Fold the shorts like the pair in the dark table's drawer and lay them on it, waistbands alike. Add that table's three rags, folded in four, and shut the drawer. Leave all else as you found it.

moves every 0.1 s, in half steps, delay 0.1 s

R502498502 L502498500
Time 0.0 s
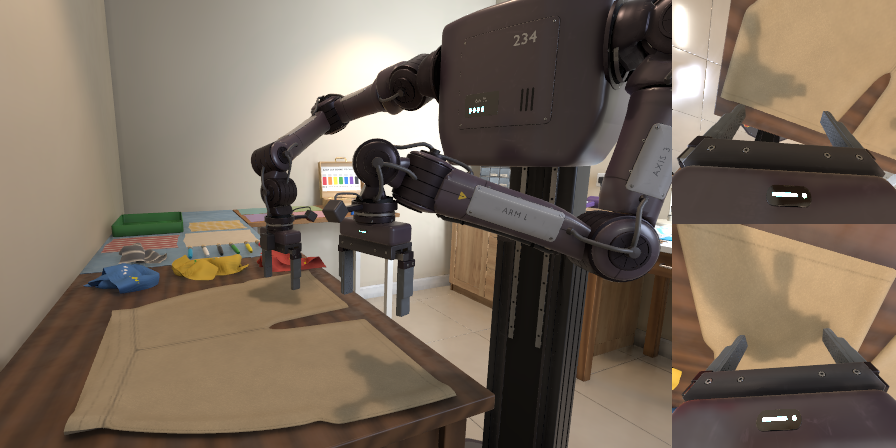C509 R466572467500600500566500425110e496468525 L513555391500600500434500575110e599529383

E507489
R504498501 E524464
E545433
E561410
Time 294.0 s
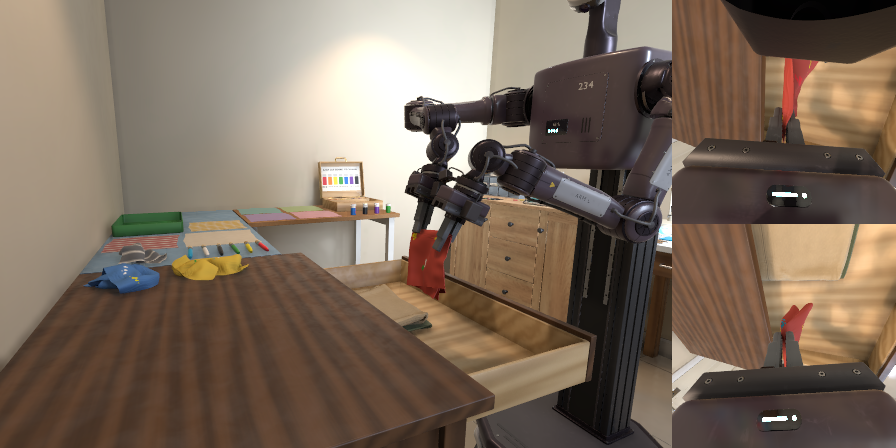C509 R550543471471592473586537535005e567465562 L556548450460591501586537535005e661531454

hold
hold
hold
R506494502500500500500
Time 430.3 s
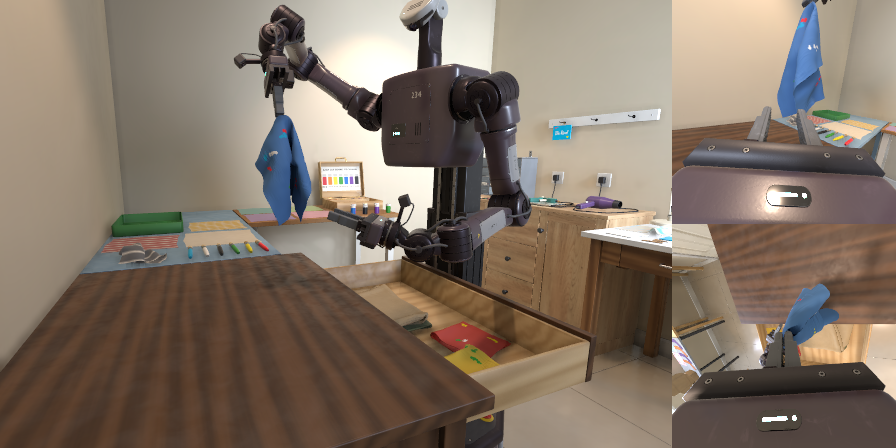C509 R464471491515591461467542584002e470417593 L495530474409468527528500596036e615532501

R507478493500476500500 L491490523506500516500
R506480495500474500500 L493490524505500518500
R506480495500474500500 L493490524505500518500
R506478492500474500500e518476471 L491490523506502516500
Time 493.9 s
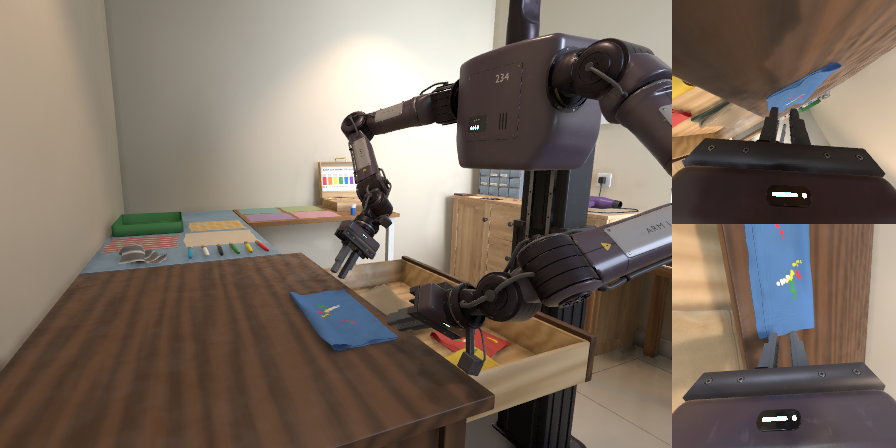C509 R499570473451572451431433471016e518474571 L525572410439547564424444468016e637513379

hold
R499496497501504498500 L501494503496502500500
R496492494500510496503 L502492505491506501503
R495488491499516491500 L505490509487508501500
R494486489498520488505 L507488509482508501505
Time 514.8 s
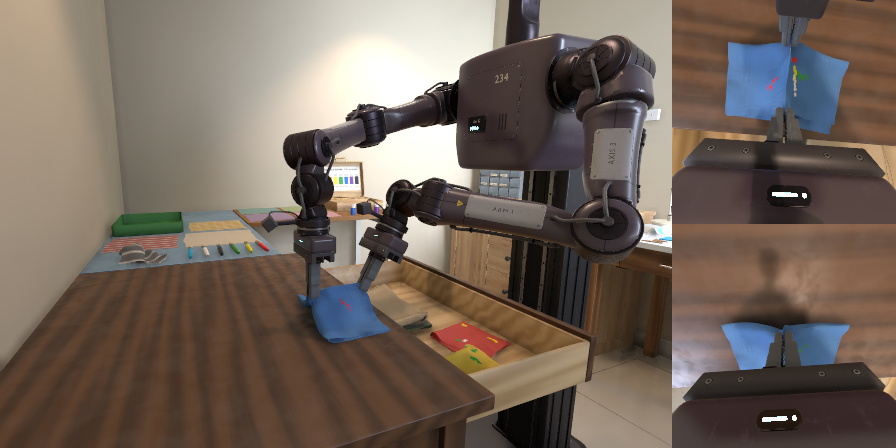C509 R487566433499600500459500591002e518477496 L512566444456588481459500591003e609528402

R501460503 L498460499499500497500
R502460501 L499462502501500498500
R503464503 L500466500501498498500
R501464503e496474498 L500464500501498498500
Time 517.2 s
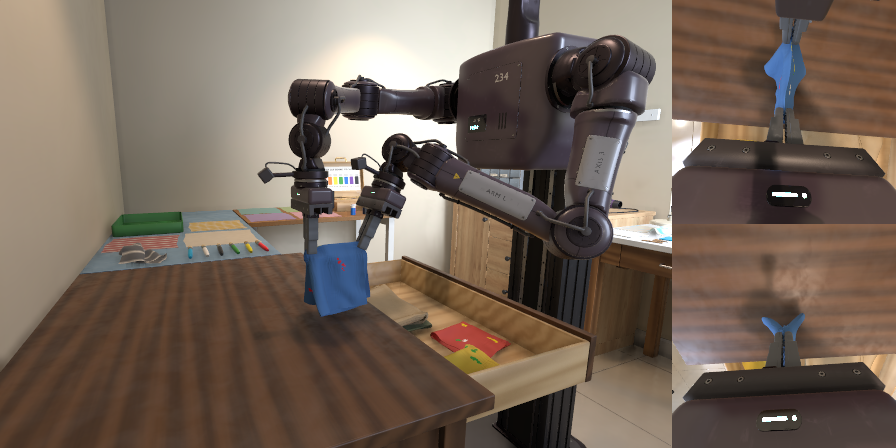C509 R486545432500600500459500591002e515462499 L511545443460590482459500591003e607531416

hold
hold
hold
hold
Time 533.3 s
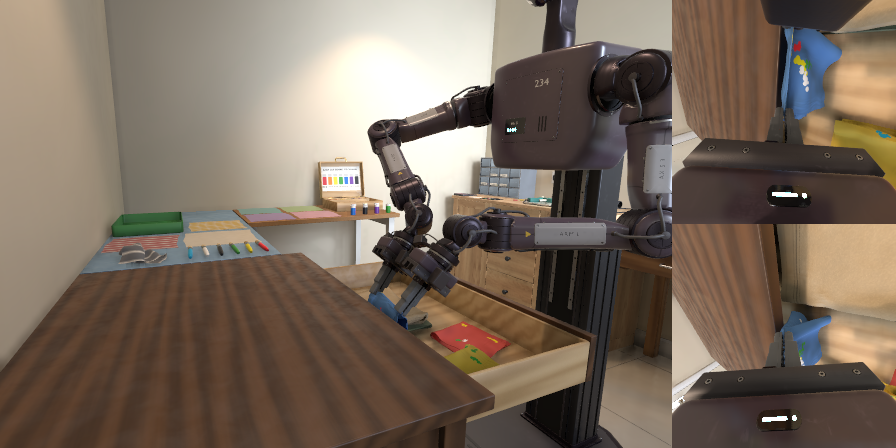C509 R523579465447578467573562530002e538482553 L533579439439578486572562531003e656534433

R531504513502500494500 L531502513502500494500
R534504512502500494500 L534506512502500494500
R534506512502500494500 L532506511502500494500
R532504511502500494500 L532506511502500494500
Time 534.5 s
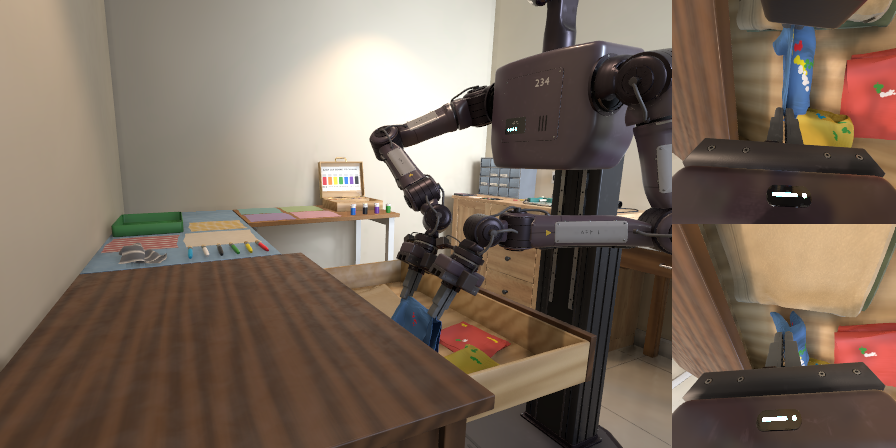C509 R544586473463589473582545534002e540488555 L555587447455589493582545535003e668533435

R530520511505500489500 L530520511505500489500
R528522510505500487500 L530522511505500487500
R528522512506500485500 L528522510505500487500
R528524510506500485500 L529524508505500487500
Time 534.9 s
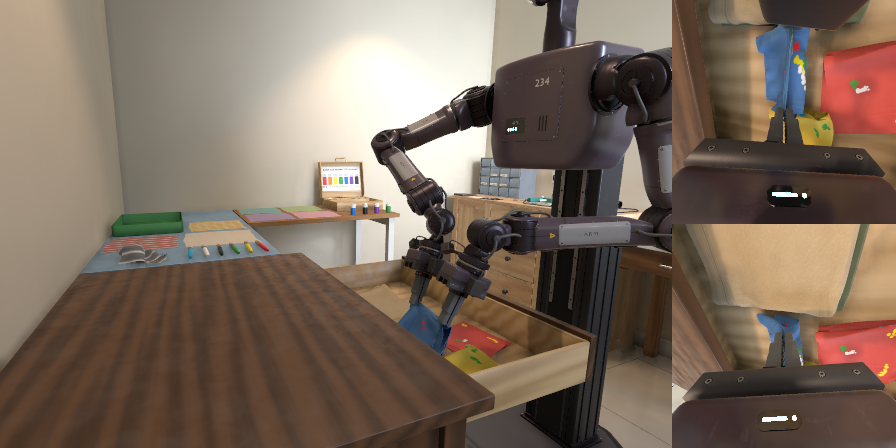C509 R550591475472593477586535536002e542491555 L561592449463593496586536536003e670533438

R527524509505500487500 L527524509505502487500
R525522508505500487500 L525522508505500487500
R521520507505500489500 L523520508505500487500
R519520506504500491500 L521520507505500489500
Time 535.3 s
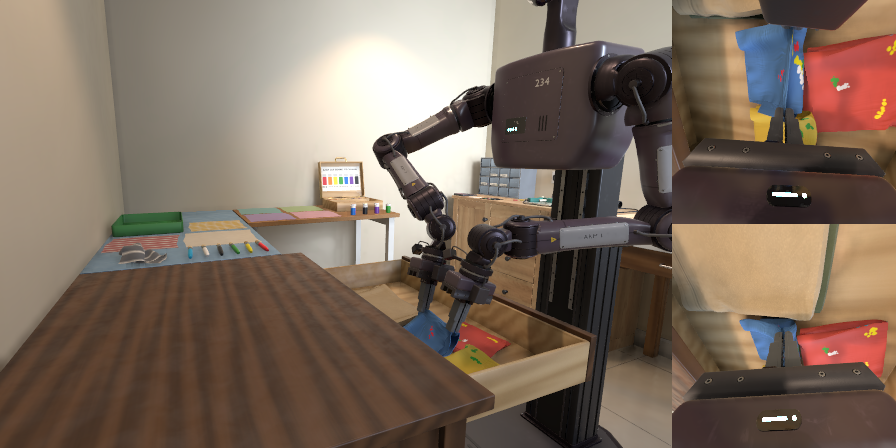C509 R555596477480596480589526537002e543494553 L566596451471596500589527537003e671533443

R519518506504500491500 L517518505502500490500
R516514504504500491500e500504489 L516516504501500492500
R511512505503500493500e498500488 L512512503503500493500
R507508503e501502494 L508508501
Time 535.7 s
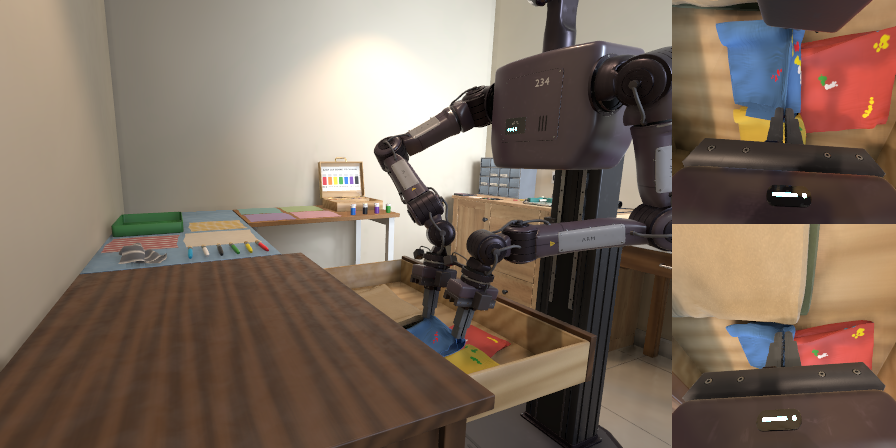C509 R559601478487598483591518538002e543495552 L570601452479598502591518538003e670533445

R504504502501500498500 L504504500501500498500
L503500499
hold
hold
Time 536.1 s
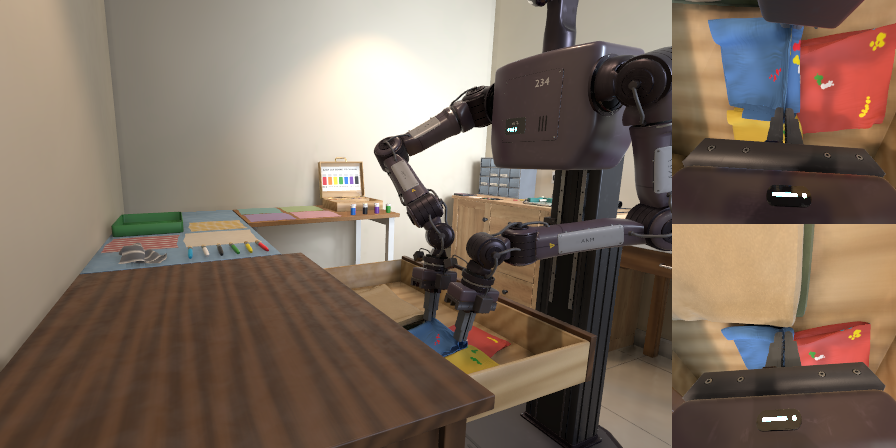C509 R559601478488598483591517538002e543495552 L570601452480598503591518538003e670533446

R504498500500500500518 L504500502500500500517
R508500501 L507502505
R510502502 L507502503
R508502501 L507500503
R507500503 L509500504
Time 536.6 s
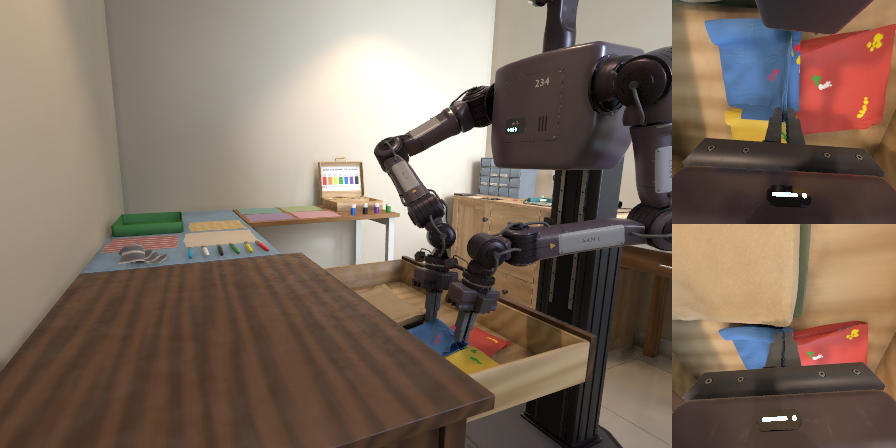C509 R560602478488598483591517538010e544496552 L571602452480598503591517538019e671533446

R511500505 L511502505e506498507
R517502507 L517502507
R522502509 L522500509
R526500511 L525500508
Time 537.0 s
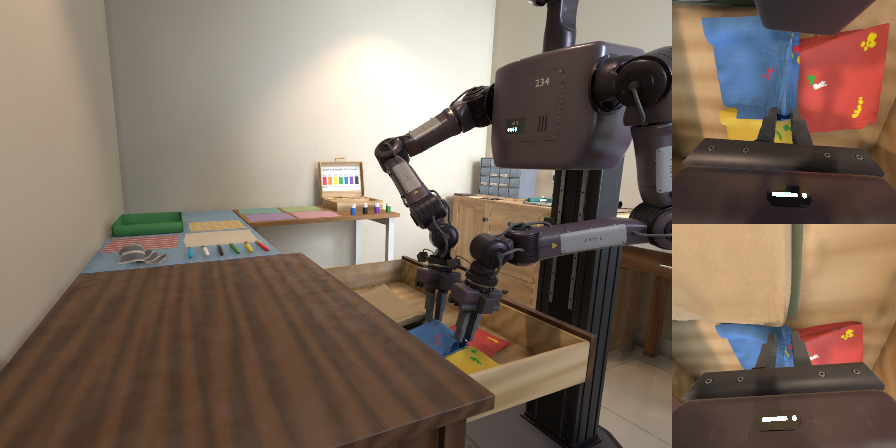C509 R563602479488598483591517538020e544497552 L574602454480598503591517538020e674532446

R527498509 L526500511
R523496508 L524496510
R520492509 L520492509
R517486507 L517486507
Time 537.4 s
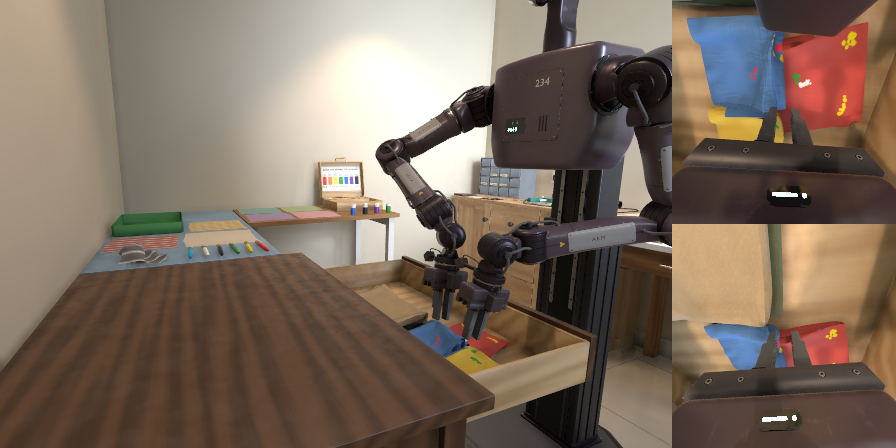C509 R568602481488598483591517538020e545497554 L579602456480598503591518538020e678531444

R511478505 L512476503
R500460504501500503500 L503462497499500502500
R493444506499500506500e487476510 L498444490498500506500
R484430506497500507500e484466517 L494430482497500507500
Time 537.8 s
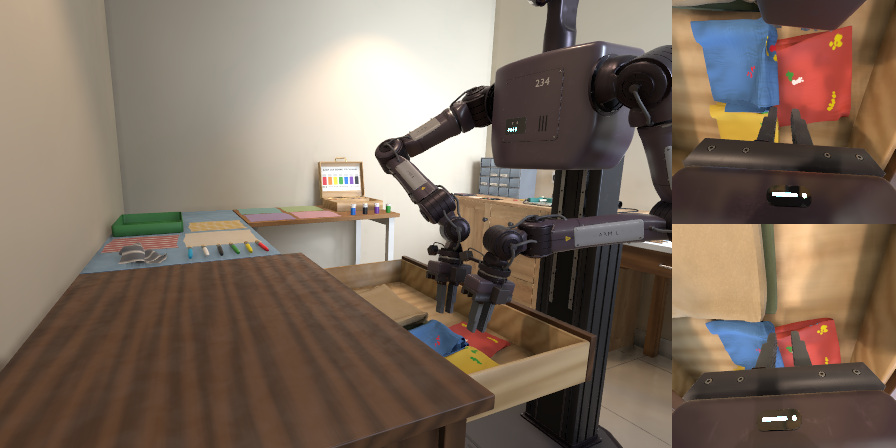C509 R569595483487598483591518538020e543494556 L580595456479598502591519538020e681530440

R477422508495500511500e488464523 L492422477496500509500
R475422509495500511500e490464524 L489422474495500511500
R475428509495500511500e490464519 L489428476495500511500
R481442509498500510500 L493442482496500509500
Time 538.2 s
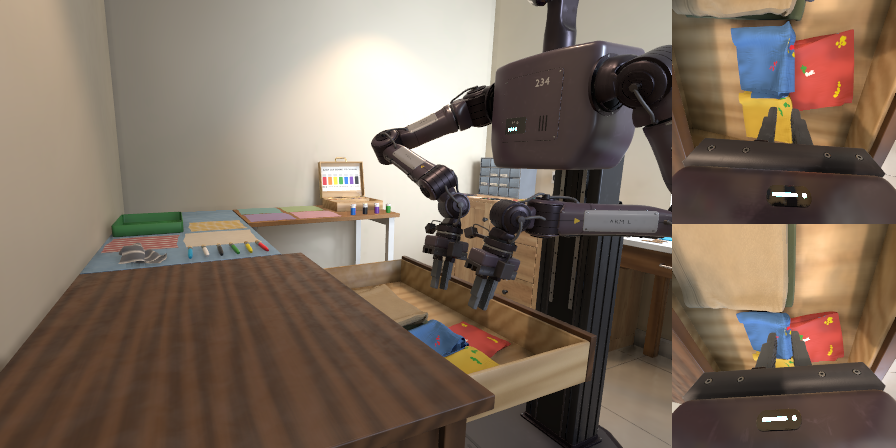C509 R564578485480596480589527537020e541486561 L578578451471596499589527537020e681528431

R487458505499500506500 L495458487497500507500
R495478502 L497478492
R500494500499500502500 L501492498
hold
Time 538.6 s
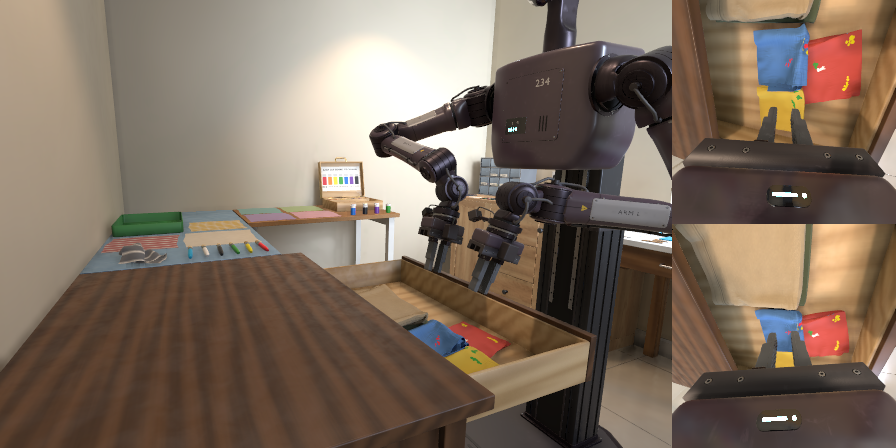C509 R561570485476595479588531537020e540484562 L577571448467594498588531537020e681528427

R502500501
L499502502500500500497
L494510504502500496500
L491520507502500494500
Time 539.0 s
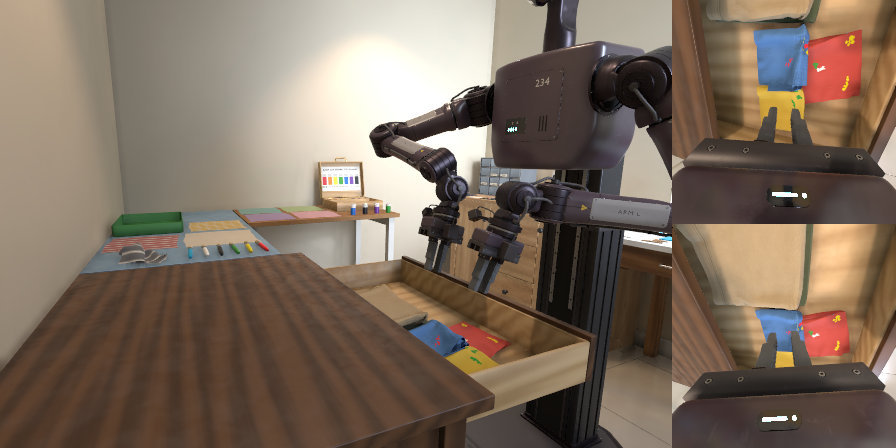C509 R561571485475595479588531537020e540484562 L576572449469595498588530537019e680529429

L485530511503500493494
L479538513505500489492
L479542513505500487500
L483544514505500487493
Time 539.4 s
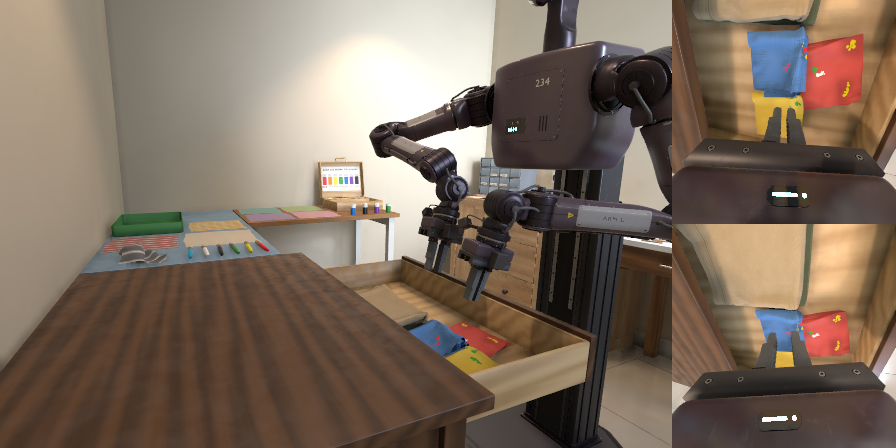C509 R561571485475595479588531537020e540484562 L572579451475597501590523538007e674532438

L488542512505500487500
L493538510505500487500
L499534508505500489500
L501532507504500491500
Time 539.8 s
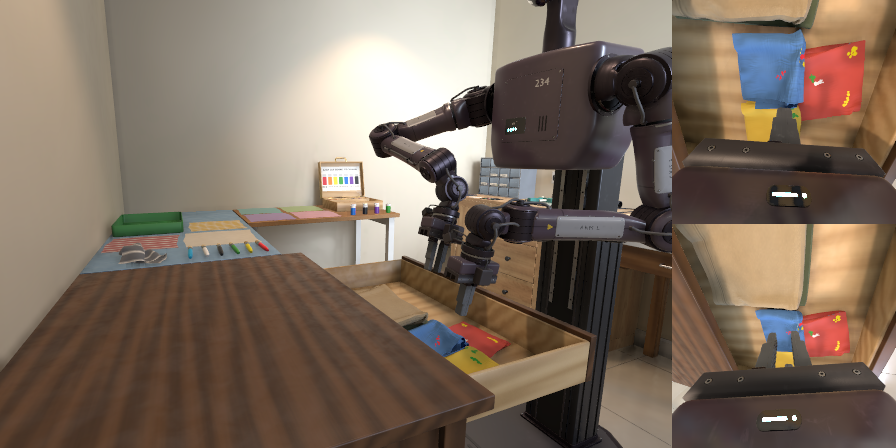C509 R561571486475595479588531537020e540484562 L570589454486599505592511538000e667533445

L505532504503500493500
L507530503502500494500
L509524504502500494500
L507520503502500494500
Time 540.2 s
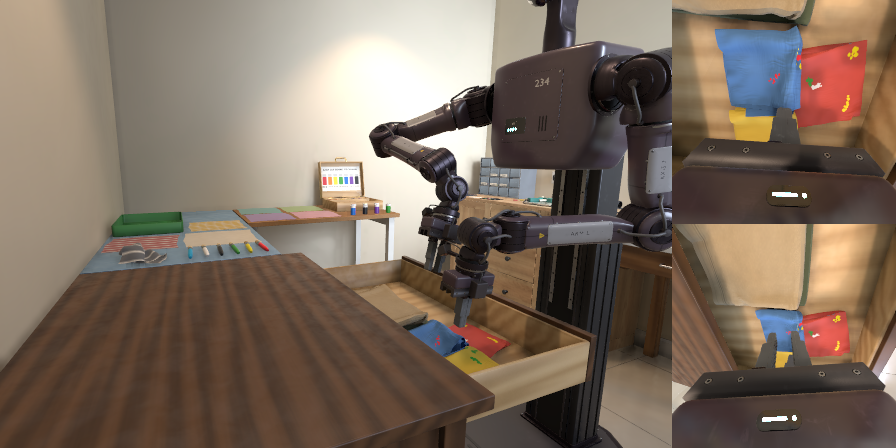C509 R561571486475595479588531537020e540484562 L570595454491599507592506539000e665534448

L506516502502500494500
L506514502502500496500
L506512502502500496500
L508512501
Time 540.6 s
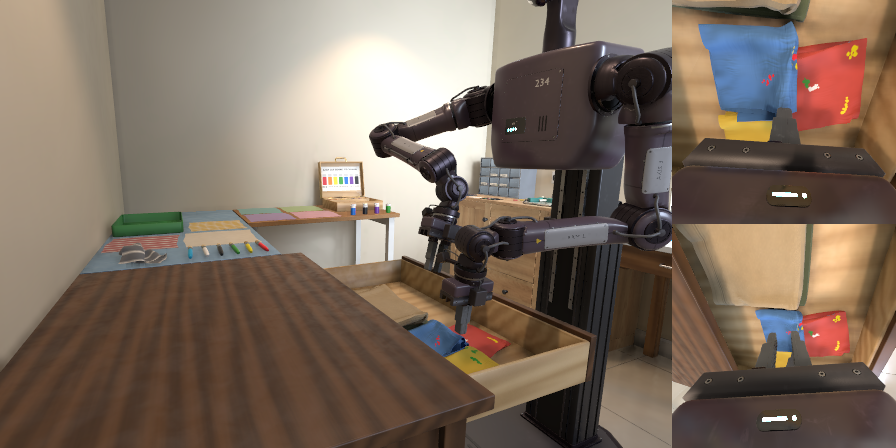C509 R561571486475595479588531537020e540484562 L572599455495599509592501538000e664534450

L508510501
L510508502
L509508504
L511508505
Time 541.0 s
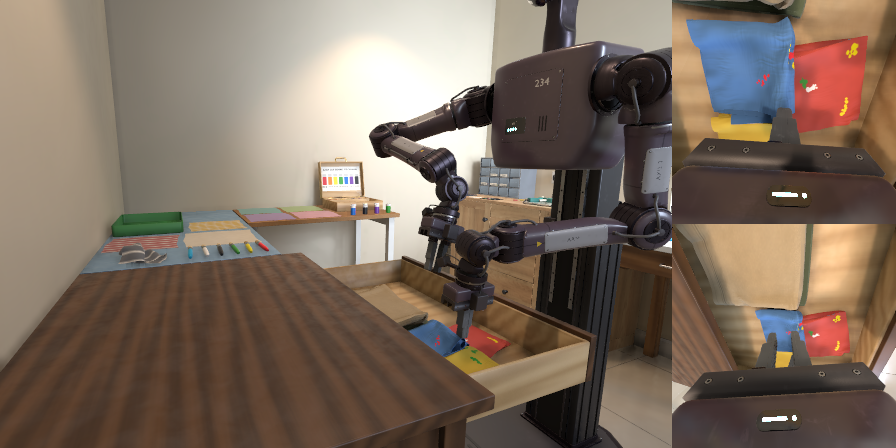C509 R561571486475595479588531537020e540484562 L573601456496599509592500539000e665533450

L512506503
L512506503
L511504505
L513504505
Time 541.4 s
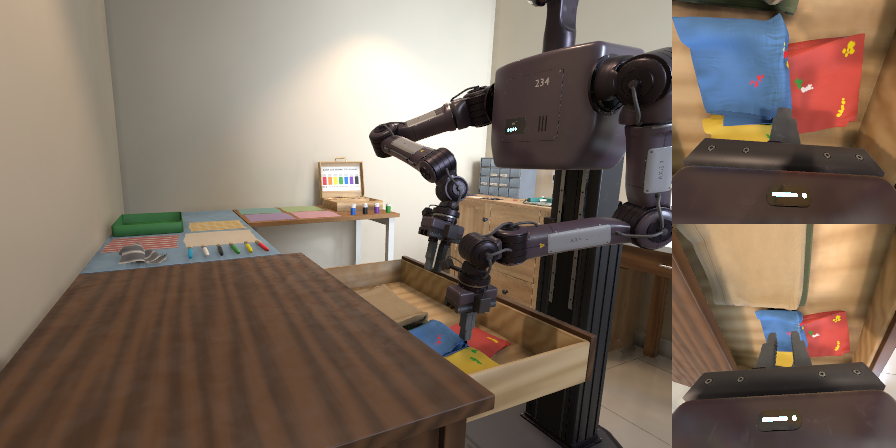C509 R561571486475595479588531537020e540484562 L575603457496599509592500538000e667533451

L514502504
L512500503
L509500504
L509500504
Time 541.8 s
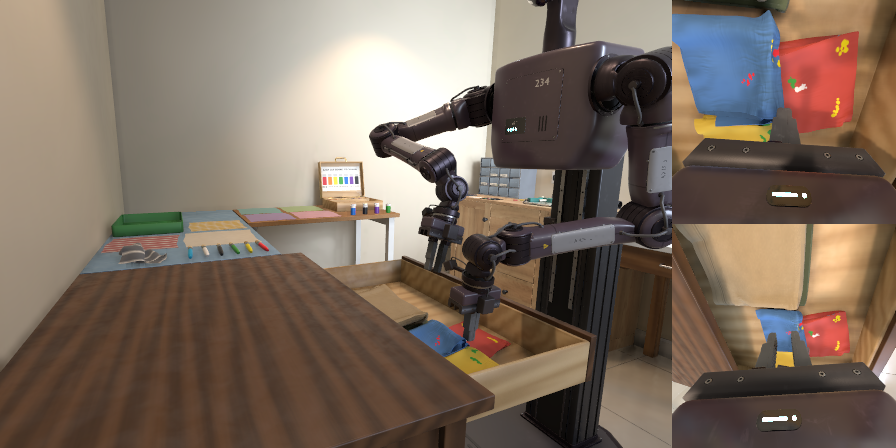C509 R561571486475595479588531537020e540484562 L578604457496599509592501538000e669533450

L507500503
L507500503
hold
hold
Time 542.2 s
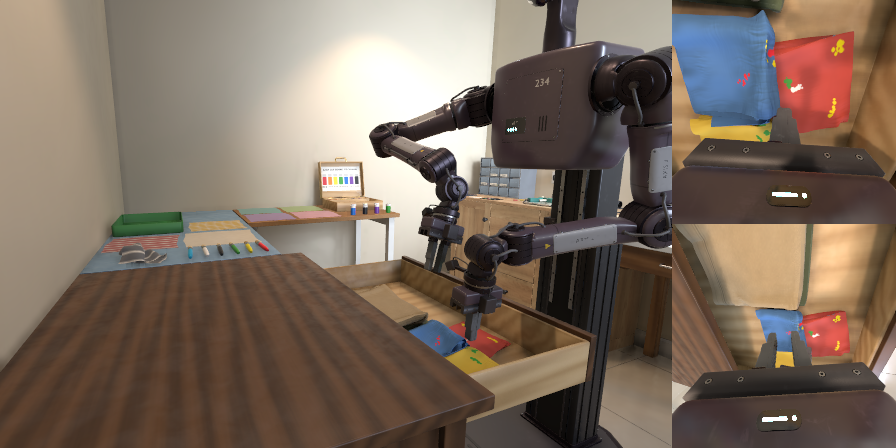C509 R561571486475595479588531537020e540484562 L579604458496599509592500538000e670532450

hold
L503492499
R504498502499500502500 L504484500500500500510
R504498502498502504500 L506476501500500500508
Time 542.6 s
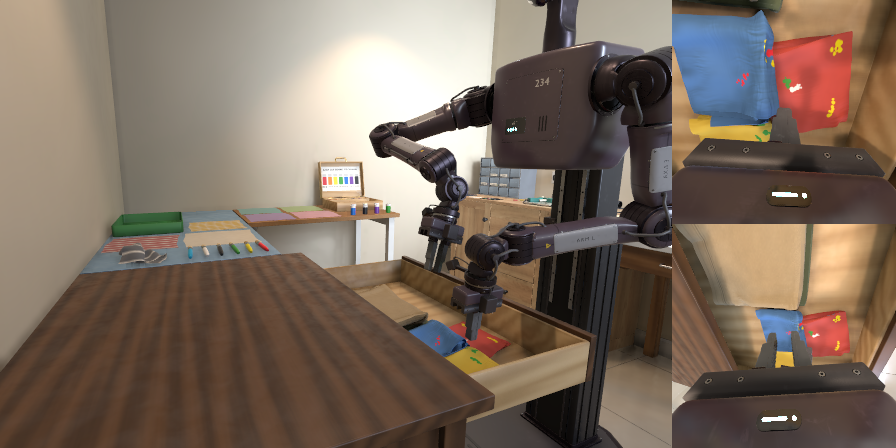C509 R561571486475594478588531537020e540484562 L579603458496599509592501538000e671532450

R505500504499502506500 L507468499500500500510
R505500504499500506500 L507460499
R505500504499500508503 L506456496500500500510
R506500507498502510500 L504450491499500502500
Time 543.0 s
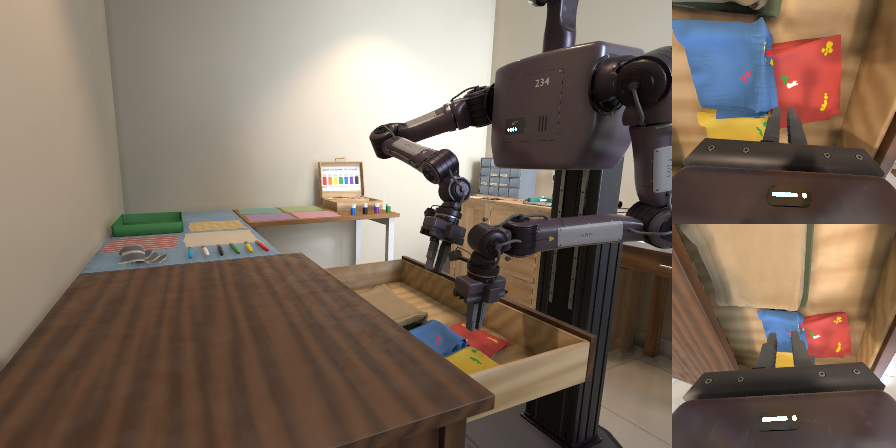C509 R562571487470593478586536536020e540485562 L580594458496599509592501539008e673532447

R506500507498502510504 L504444486498500506518
R508502508497502512500 L505436478496500509500
R509502508499500513500 L507432468494500508509e514496462
R509500508499500513500 L508430460494500508500e511496463
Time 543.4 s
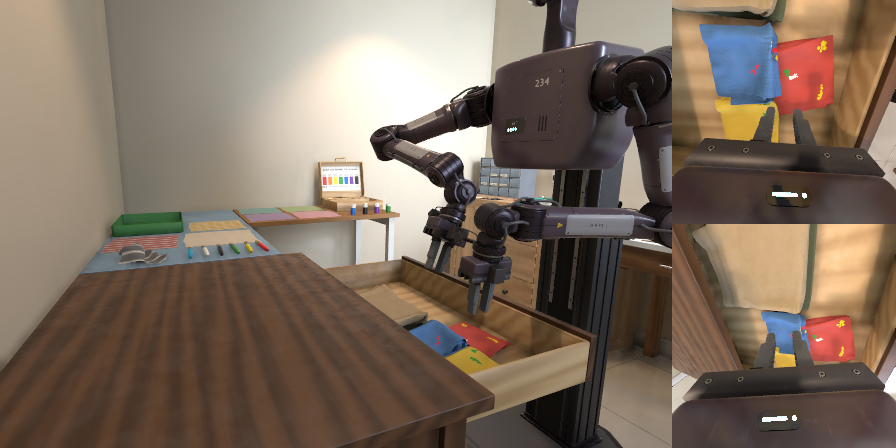C509 R563571488463590477584543534024e541487561 L581582454491599507592506539033e676531441

R507500509499502513503 L506428455496500509509
R506502511498502514500 L507430453494500508500
R509500510496502514500 L507434453494500508508
R509500510497502512500 L506440450494500508500
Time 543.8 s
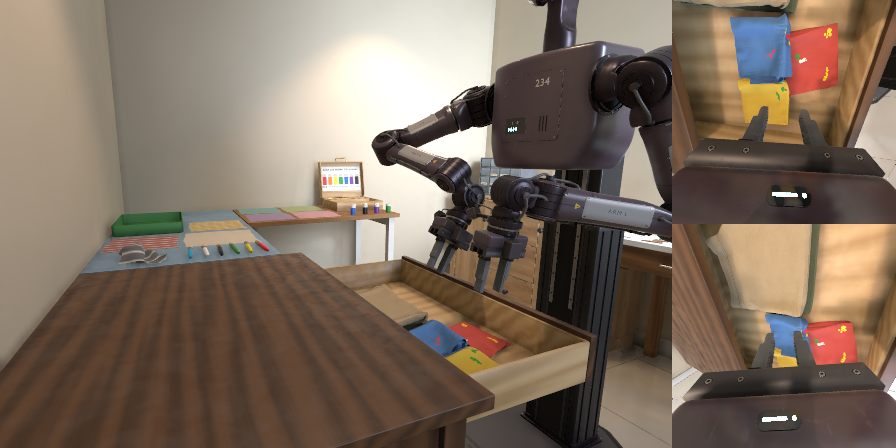C509 R564572490454585476579552533027e543491560 L582566444484599503591514538051e679530436

R507500509496502514503 L504446450495498507508
R509500510498502514500 L501448446495498507500
R509500510499502513500 L498450443497500507506
R506502511497502512500e512522497 L496456442497500507500
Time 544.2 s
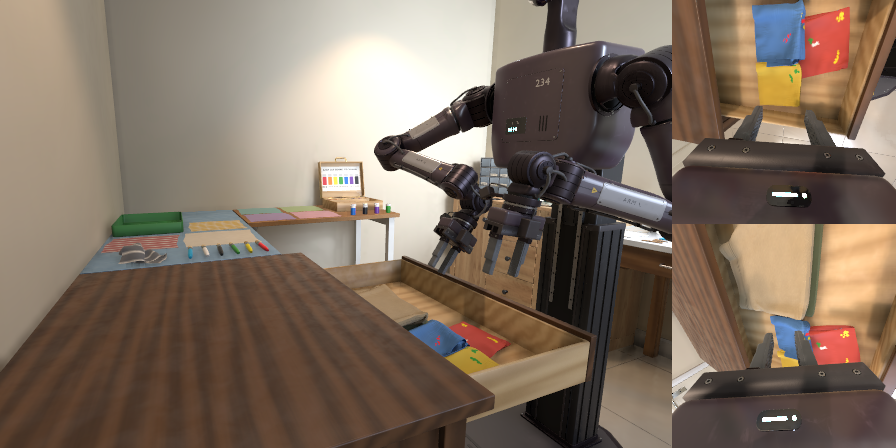C509 R566572492445580475574560531030e546497561 L583554432478598499590521538066e679530439

R506500507497502512500e509518493 L497462446495500507504
R507500505498500510500e509514499 L498470454496500505500e481506498
R507500505499500508503e504508500 L498478464497500503500e482506497
L501490483e489504500
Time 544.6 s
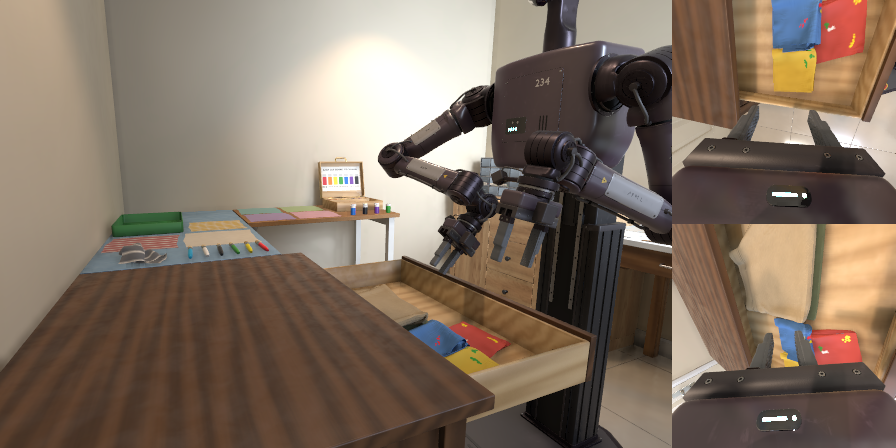C509 R567572494439575474569566529030e548501561 L582546421474596497589525537070e675532441

L502496496e496500498
R502498501
hold
hold
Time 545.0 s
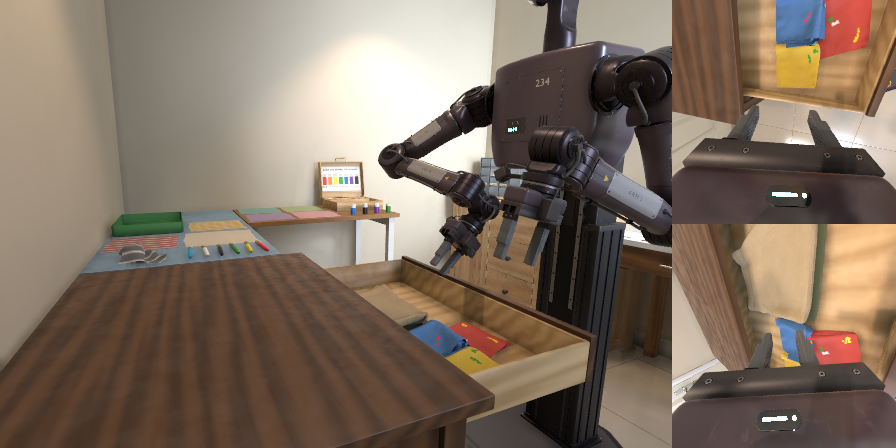C509 R567572494438574474568567529033e548500560 L582546419474596497589526537070e674532441

hold
B497500500
B486500500
B472500500
B459500500
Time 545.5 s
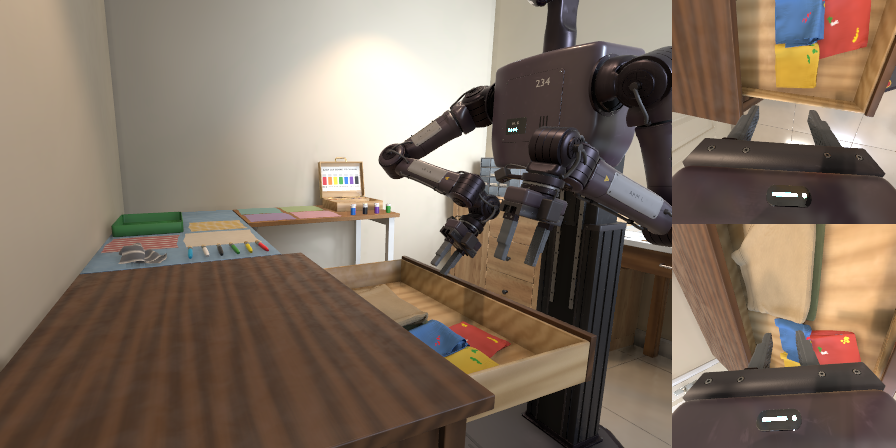C509 R570573495439575474569567529033e554501563 L584546420474597497589525537070e680532443

B449501499
L506498502499500502500 B443501499
B442500500
B446500500
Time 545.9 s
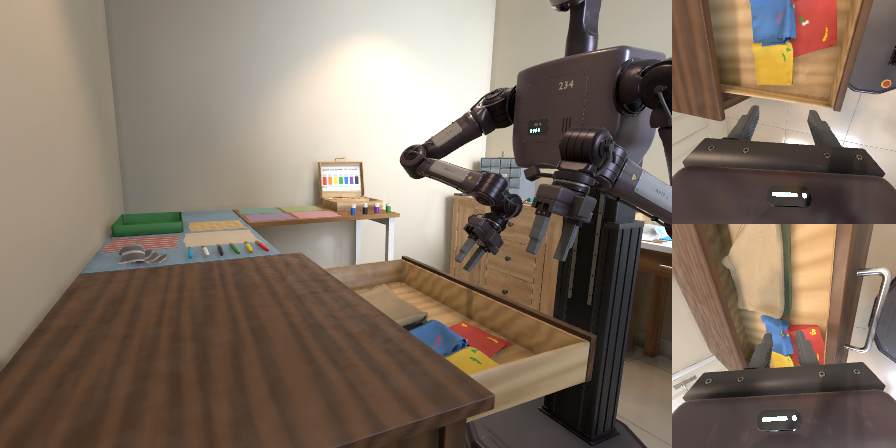C509 R593572505438574474568567529033e576501572 L607545430473596496589526537070e703532452

B452500500
B462500499
B475500500
B489501500
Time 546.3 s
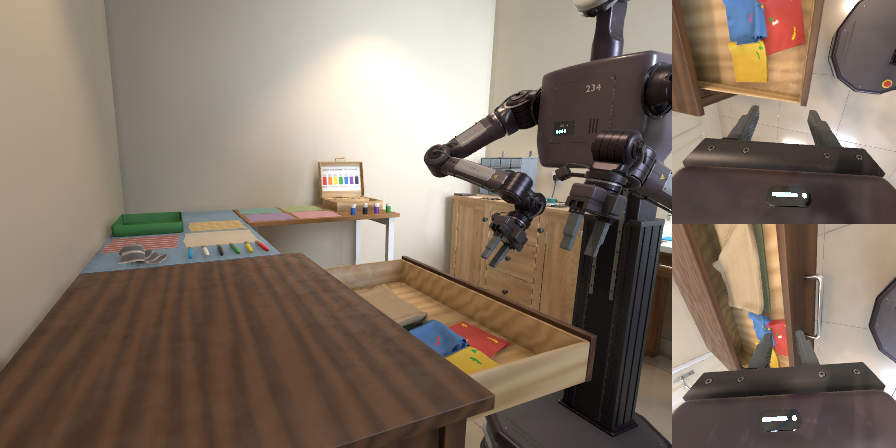C509 R612572513438574474568567528033e592500579 L626545438473596496589527537070e718532459

hold
hold
hold
hold
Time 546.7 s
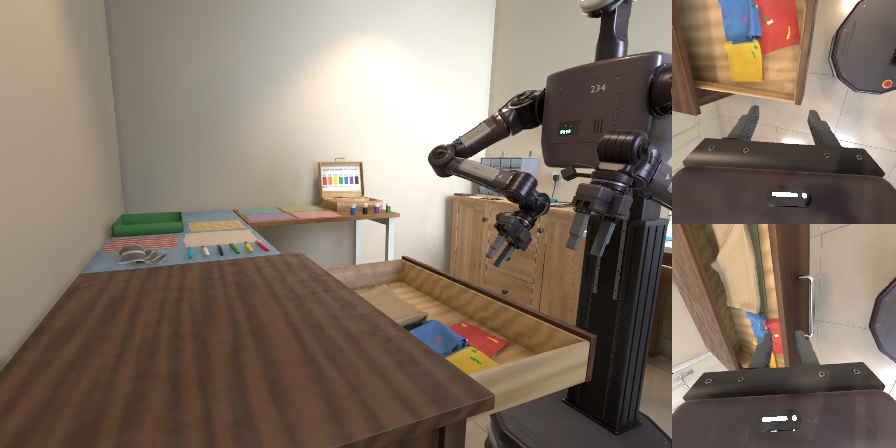C509 R611572512438574474569567529033e592500579 L625546437474596497589526537070e719532459

hold
hold
hold
hold
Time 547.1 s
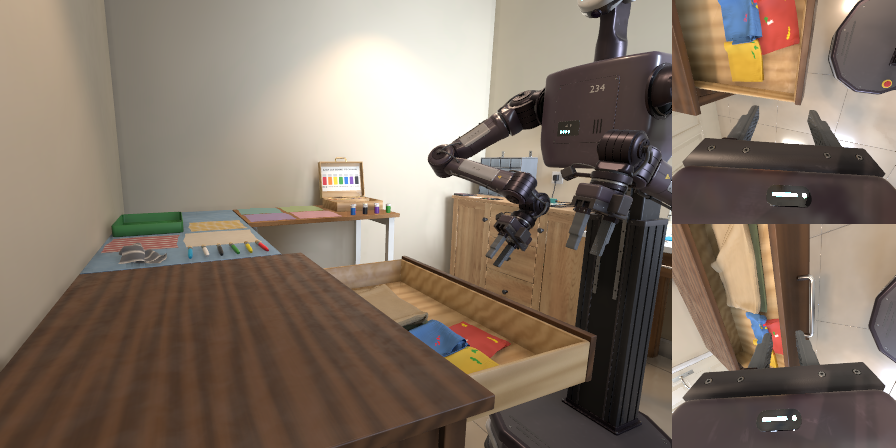C509 R612572513438574474568567528033e593500579 L626546438473596496589526537070e719532459

hold
hold
R502506501e498506499 L504504502e498508499
R502518501e498518499 L502518501e498520499
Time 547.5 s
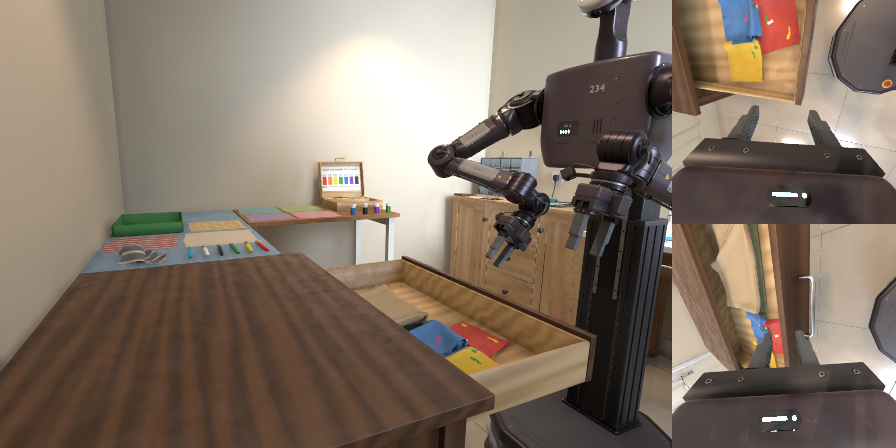C509 R612572513438574474569567529033e593501579 L626546438473596496589526537070e719532459

R502532501e499532497 L502534501e497534501
R502546501e496538490 L502546501e500540504
R500552500e494538484 L502550501e502542505
R500546500e497538492 L502546501e499542502
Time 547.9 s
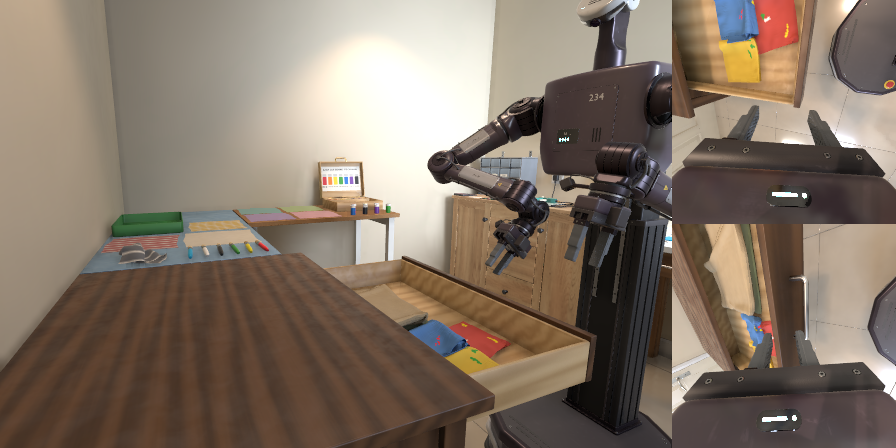C509 R612581513438574474568567529033e592509577 L626555438473596496589526537070e720540460

R504540502e500540500 L502542501e498542499
R504538502e501540503 L502538501e496542498
R502538501e500540500 L502538501e496542498
R502536501e501540503 L502536501e496542498
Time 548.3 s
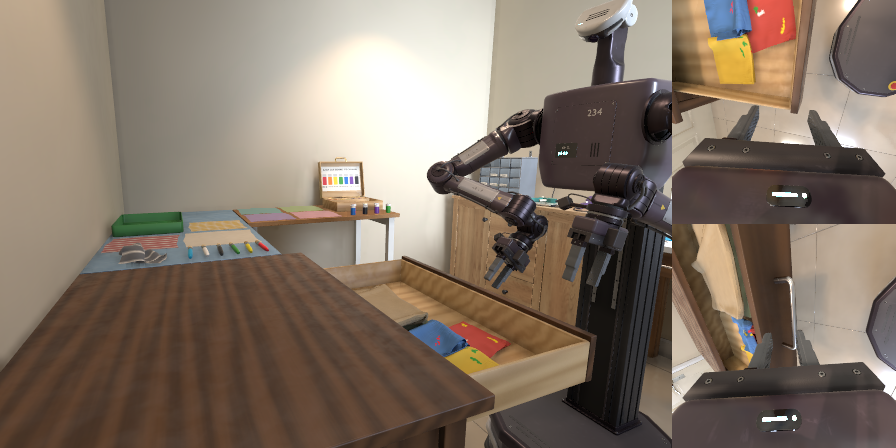C509 R612591513438574474568567529033e592518577 L626564438473596496589526537070e720550460

R502528501e505542515 L502528501e493542495
R502514501e505528515 L502512501e492528492
hold
hold
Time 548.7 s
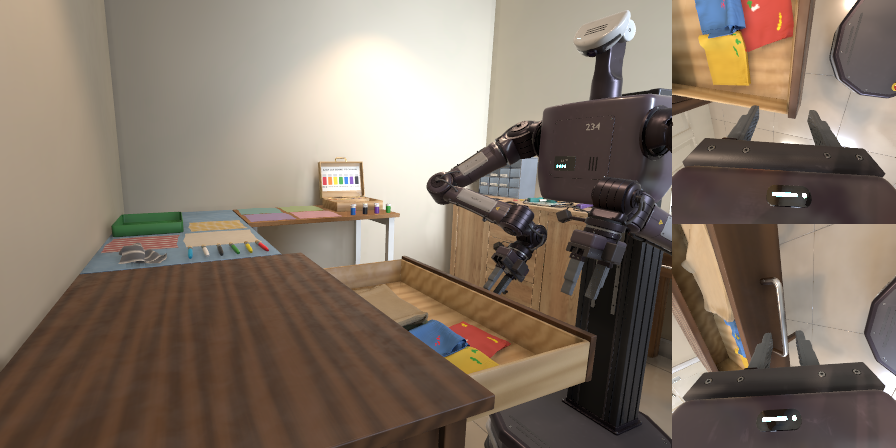C509 R612596513438574475569567529033e593524580 L626569438473596496589526537070e719556459

hold
hold
R496502498
R492506499499500502497
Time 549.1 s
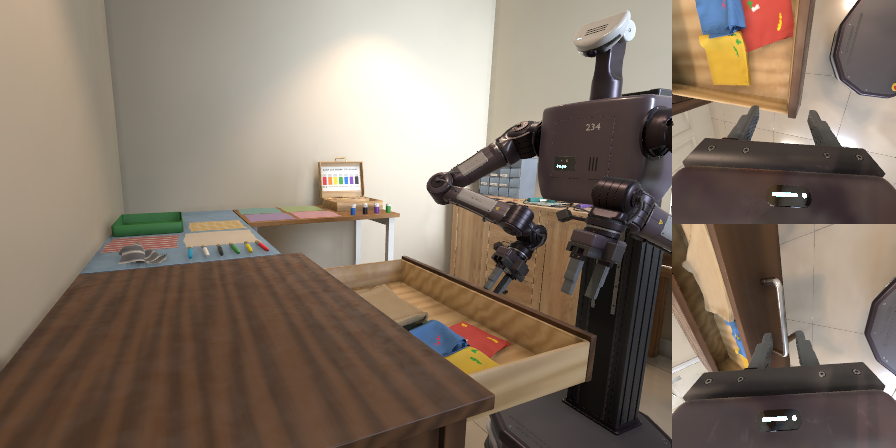C509 R612596513438574474569567529033e592524579 L626569438473596496589526537070e719555459

R490512498
R489516495499500502500
R487516495498500504500
R484516496498500504500
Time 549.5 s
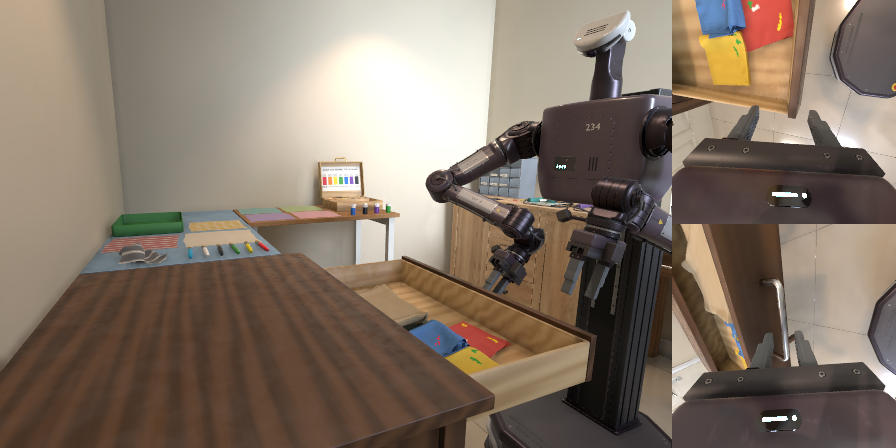C509 R609599512437573474567568528030e589520571 L626569438473596496589526537070e719555459

R484516497498500504500
R486516498
R488512497499500502500
R493508497
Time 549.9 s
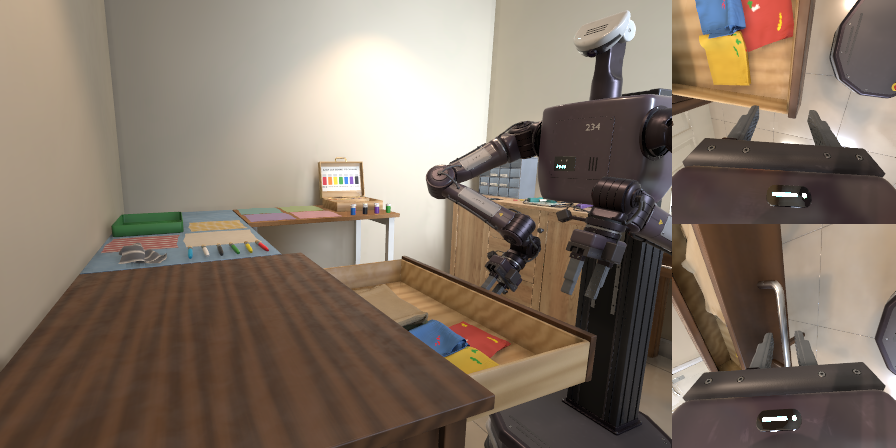C509 R605603511435571473565571527030e586516562 L626569438473596496589526537070e719555459

hold
hold
R501498503500500500470
hold
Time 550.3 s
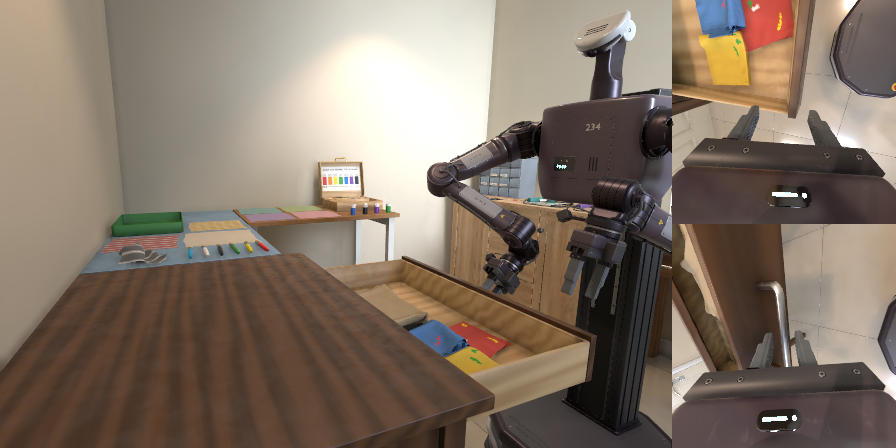C509 R605603511435571473565571527030e586515560 L626569438473596496589526537070e719555459

hold
hold
hold
hold
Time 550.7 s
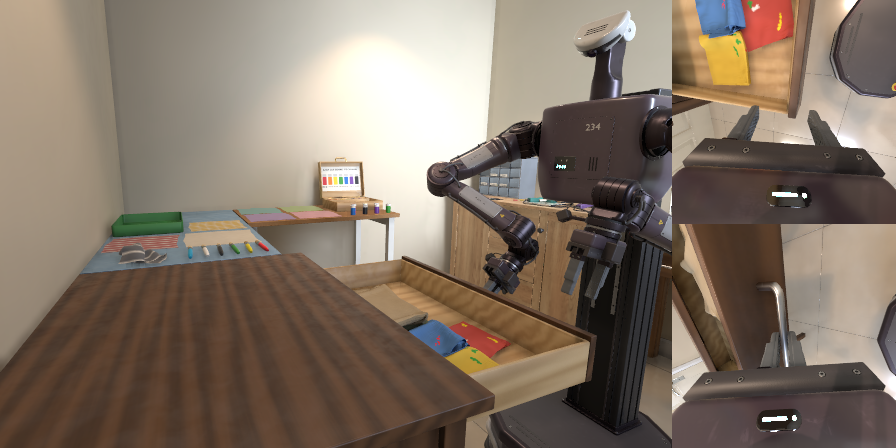C509 R605603511435571473565570528010e586515560 L626569438473596496589526537070e719555459

hold
hold
R496498498
R487498495
R476498490 L500500500
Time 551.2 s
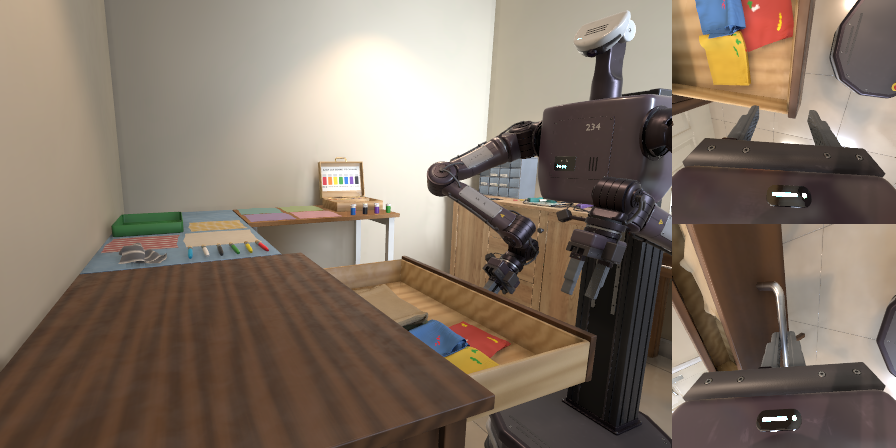C509 R605603511436571473566570528010e586514559 L627569438473596496589526537070e719555459

R459498483497502503500
R445498477495502507500
R439498474
R441498475498502506500
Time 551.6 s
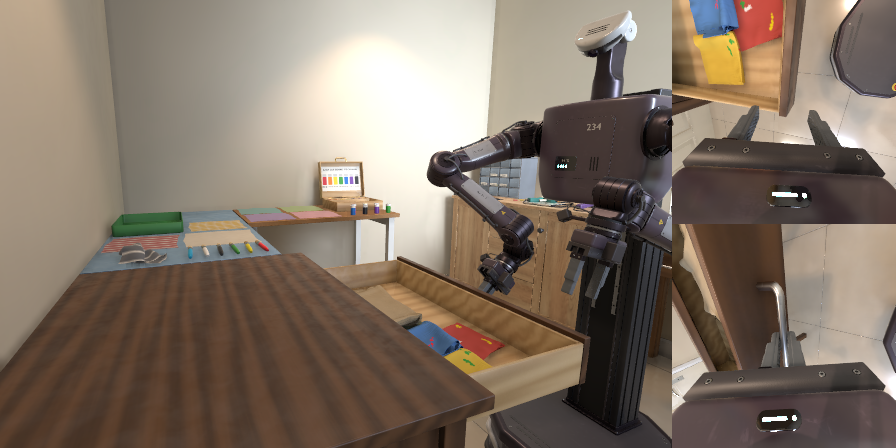C509 R598603508435571472565571528010e583503548 L626569438473596496589526537070e719555459

R441498475498502506500
R441498475497502507500
R439498474
R439498474
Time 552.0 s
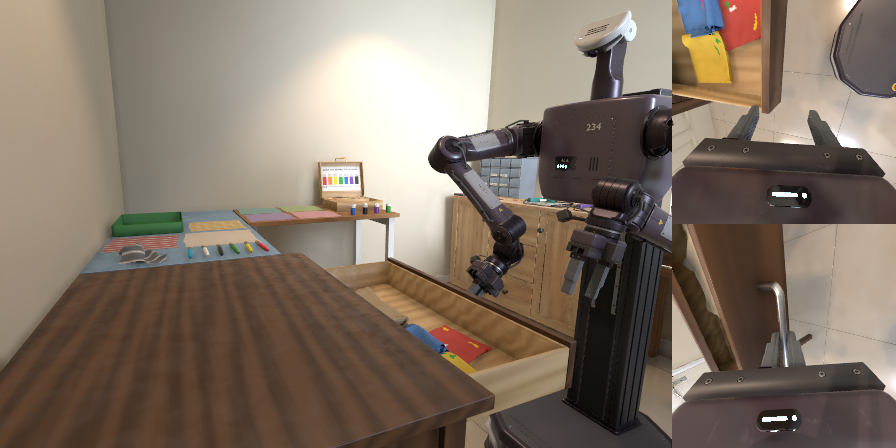C509 R588603504434570472564572528010e584493540 L626569438473596496589526537070e719555459

R439498474498502506500
R439498474497502507500
R438498476
R438498476496504505500
